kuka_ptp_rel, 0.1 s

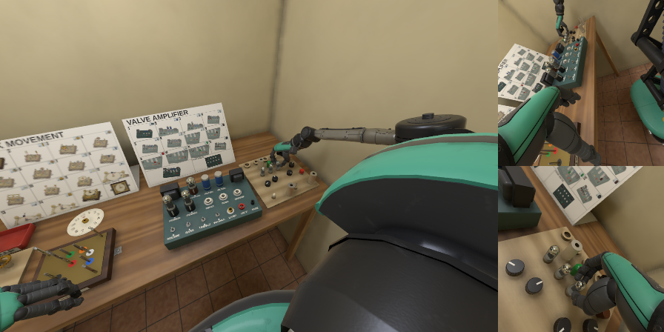R joints 52 80 -78 73 119 -30 -43, 463 -529 53, 0 1 -100, 97 25 0, 19, tips 16 32 123, 24 66 124, 6 65 124, -10 40 65, -21 39 59. L joints 102 93 -117 128 108 -50 -52, 316 243 163, 0 0 -100, -26 97 0, 96, tips 15 12 123, 21 -106 124, 4 -106 125, -13 -107 122, -28 -104 102. Torso joints 383. Base. Head -37 42. Camera 75 -50 587, 58 -45 -68, -60 -80 1

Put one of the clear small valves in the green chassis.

R: GRIP(29.9)
